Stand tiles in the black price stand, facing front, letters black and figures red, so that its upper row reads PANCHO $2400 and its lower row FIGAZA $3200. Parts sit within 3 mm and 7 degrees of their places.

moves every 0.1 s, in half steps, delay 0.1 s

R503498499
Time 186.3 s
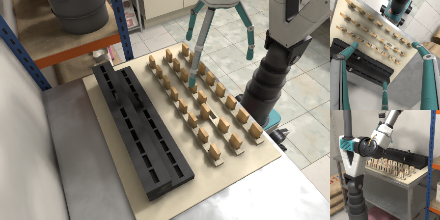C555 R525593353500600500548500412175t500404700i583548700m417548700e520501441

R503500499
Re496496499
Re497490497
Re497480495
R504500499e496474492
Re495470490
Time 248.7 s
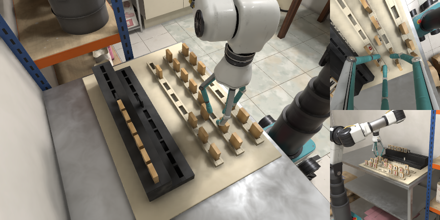C555 R535634338493600497583504445034t500477700i520512699m479512699e521531421

hold
R507508498500500500500
hold
hold
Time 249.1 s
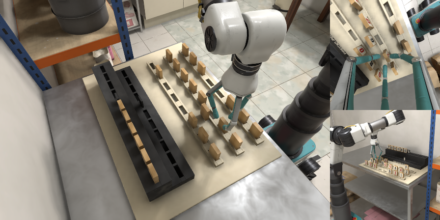C555 R539640338494600497583503445034t500477700i520512699m479512699e521534419

hold
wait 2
R500512500t500505500i496498500m504498500
R500522500
R500528500t500505500i496497500m504498500
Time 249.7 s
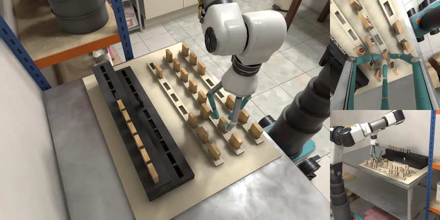C555 R539641337494600497583503445029t500480700i518511699m481511699e520534419

R501522498t500505500i496497500m504498500
Rt500505500i496498500m504498500
Rt500505500i496498500m504498500
R501500498t500505500i499500500m504498500
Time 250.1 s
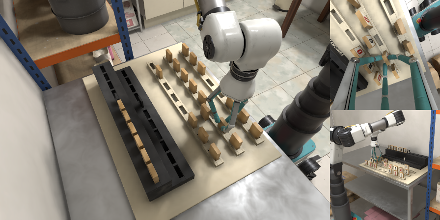C555 R539644337494600497583503445018t500486700i514508700m486508699e520536418

R501500498t500500499m504498500
Rt500499500m504498500
R501500498m504497500
Rm505497500
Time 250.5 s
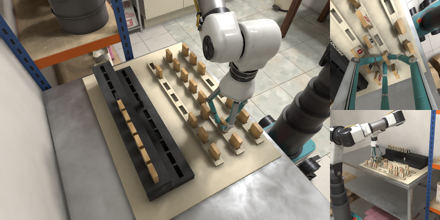C555 R538644337494600497583503445015t500487699i515509700m490506700e520536418

Rm505498500
R503494499m506498500
R503488499t500504499i495497498m505498498
R500466500t500509497i488493496m511495495
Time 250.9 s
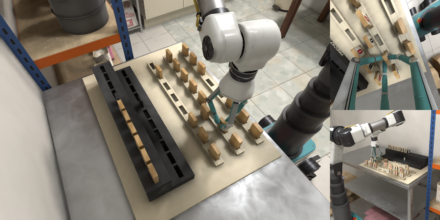C555 R538644337494600497583503445013t500487700i515509700m493503701e520536418

R496442501t500513495i482490493m516492492
R475414507i480489492m516493492
R449398515t500511496i479488492m516494493e512460554
R419396525i480488492m515495494
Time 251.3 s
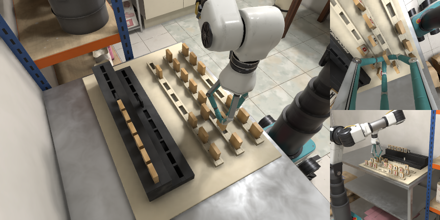C555 R536636338494600497583503445006t500492698i514508700m495500698e521533420

R396404530i481488492
R382416534m515496494
R373424537
R371428537499498502500
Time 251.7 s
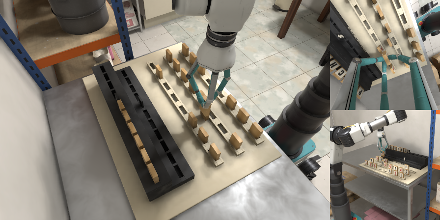C555 R521622342494600497583503445006t500493698i514508700m495500698e522529430

R368430538
R368432538
R366434539
R368434538499498502500m516497494e503496509
